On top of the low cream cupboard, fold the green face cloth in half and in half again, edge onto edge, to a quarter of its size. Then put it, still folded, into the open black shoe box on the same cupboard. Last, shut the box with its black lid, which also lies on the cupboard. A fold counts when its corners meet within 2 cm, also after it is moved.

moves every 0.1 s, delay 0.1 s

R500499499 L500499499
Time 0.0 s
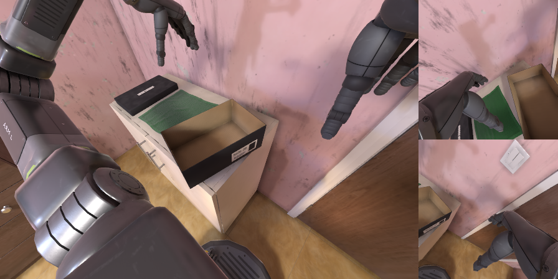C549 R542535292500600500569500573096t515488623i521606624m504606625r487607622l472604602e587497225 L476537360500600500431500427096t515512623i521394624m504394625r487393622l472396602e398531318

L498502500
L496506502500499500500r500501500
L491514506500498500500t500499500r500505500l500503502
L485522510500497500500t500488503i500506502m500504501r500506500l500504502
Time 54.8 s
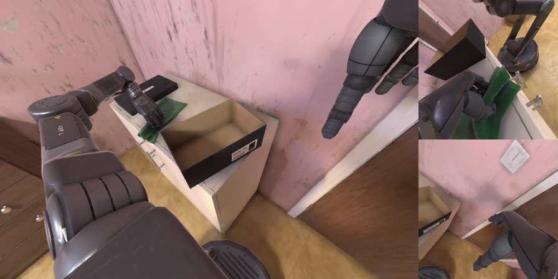C549 R541535292500600500569500573096t515488623i521606624m504606625r487607622l472604602e587497225 L421616378500600500429500570031t515475624i521428625m504430625r487434622l472432609e401553324

hold
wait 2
Lt500502500
Lt500507501i500495501m500494501r500493501l500494501
Lt500518501i500485501m500484501r500485502l499481500
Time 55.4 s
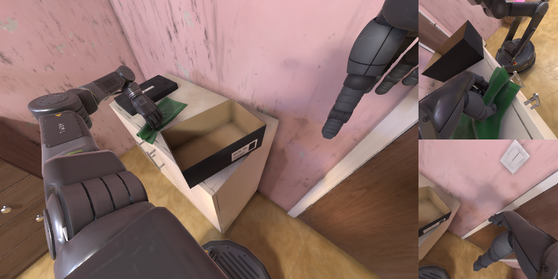C549 R542535292500600500569500573096t515488623i521606624m504606625r487607622l472604602e587497225 L420616378500600500430500571033t515476624i521428626m504429625r487433622l472431610e401553325

Lt500524501i500479500m500480501r500473500l500477498
Lt500522500i500480499m500479500l500480496
Lt500517499i500485498m500484499r500483498l501489497
Lt500511498i500490498m500488498r500493499
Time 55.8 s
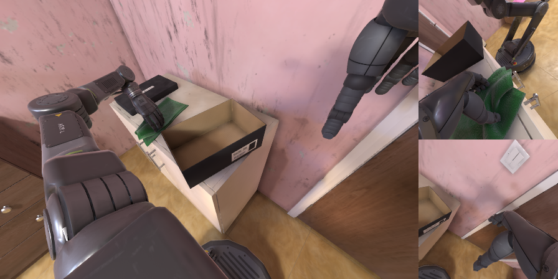C549 R542535292500600500569500573096t515488623i521606624m504606625r487607622l472604602e587497225 L420616378500600500430500571079t515500625i521406625m504407625r487407622l472406607e401553325

Lm500492499r500498500
Lt500498500i500503500m500501500r500505500l500504502
Lt500488502i500509502m500506501r500507500l500505502
Lt501481502i500512502m500509501
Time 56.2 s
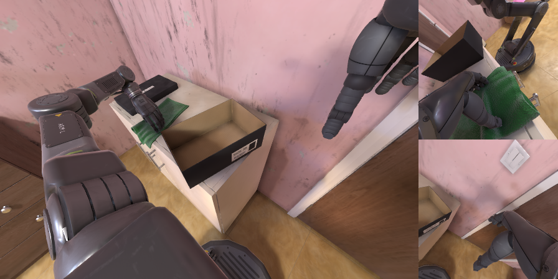C549 R542535291500600500569500573096t515488623i521606624m504606625r487607622l472604602e587497225 L420616378500600500430500571083t515502624i521405625m504404625r487408622l472407608e401553324

Lt500485501r500504500l500503501
Lt500493500i500505500
L500500498t500500499i500503500m500503500r500504500l500503501
Lm500503500r500505500l500504500
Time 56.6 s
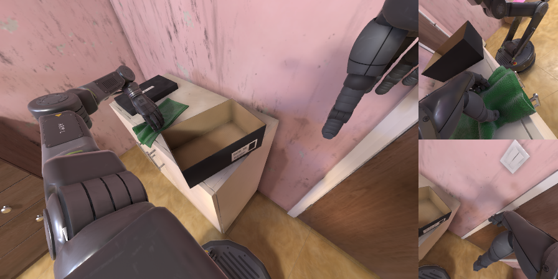C549 R541535292500600500569500573096t515488623i521606624m504606625r487607622l472604602e587497225 L420616378500600500430500571063t515490625i521412626m504411625r487412622l472411609e401553325

Lt500502500r500505500l500505500
L500499499t500502500i500503500m500503500r500505500l500504500
Ll500503500
hold
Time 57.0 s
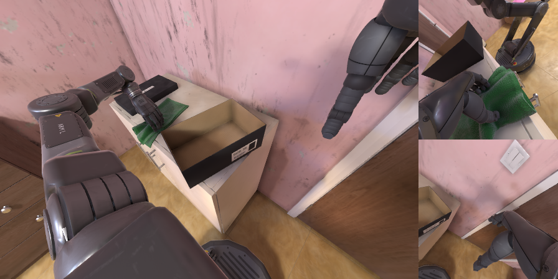C549 R541535292500600500569500573096t515488623i521606624m504606625r487607622l472604602e587497225 L420615378500600500430500571063t515491625i520414626m504414625r487418622l472416609e401553325

L501499498t500502499i500501499
Lr500501500
Lt500501500m500501500
Lt500499500i500502500m500502500r500503500l500502500
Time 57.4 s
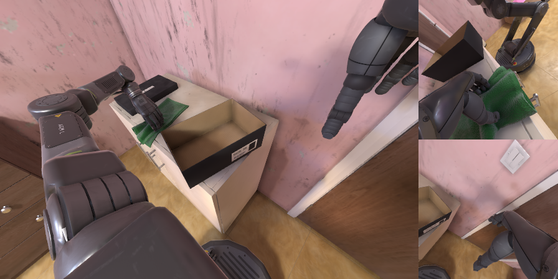C549 R542535292500600500569500573096t515488623i521606624m504606625r487607622l472604602e587497225 L420615378500600500430500571062t515493624i520415625m504415625r487421622l472419609e401553324

hold
Lm500502500
Ll500501500
Lm500502500
Lt500499500r500501500l500501500
Lt500500501m500500501r500499500l500499500
Lt500505501i501495501m500494501r500492501l500495500
Lt500509500i501490500m500489500r500484500l500486498
Lt500510499i500488500m500487499r500483500l500485497
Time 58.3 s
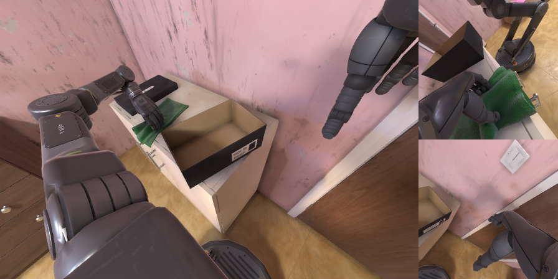C549 R542535291500600500569500573096t515488623i521606624m504606625r487607622l472604602e587497225 L420615378500600500430500571069t515496625i521412626m504412626r487415622l472414609e401553324

Lt500508499i500490499m500489499
Lt500506499i500494499m500492499l500495498
Lt500504500i500496500m500495500
Lt500503500i500498500
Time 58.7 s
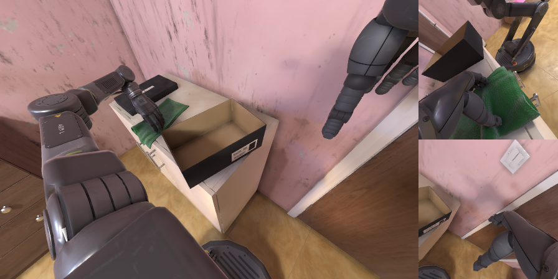C549 R542535291500600500569500573096t515488623i521606624m504606625r487607622l472604602e587497225 L420615378500600500430500571089t515504624i521401625m504401625r487403622l472403606e401553324

Lm500499501
Lt500499500r500501500l500501501
L500498498t500491501i500505501m500503500r500504500l500504502
Lt500483502i500509502m500505500
Lt500479501i500511502m500507500
Lt500486500r500502500
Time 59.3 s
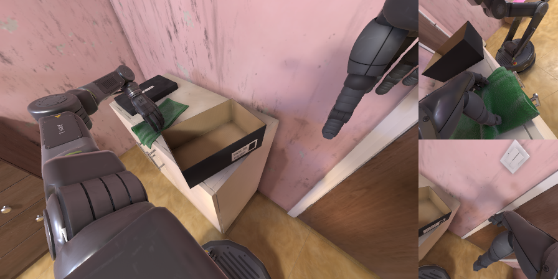C549 R542535291500600500569500573096t515488623i521606624m504606625r487607622l472604602e587497225 L420615378500600500430500571075t515495626i521406626m504404625r488407622l472406607e401554324

Lt500497499i500503499m500502500r500503500l500502501
Li500502499m500503500r500506500l501505501
L501497499i500503499m500504500r500507500l501507501
L500494499t500502499m500504500r500507500l500506501
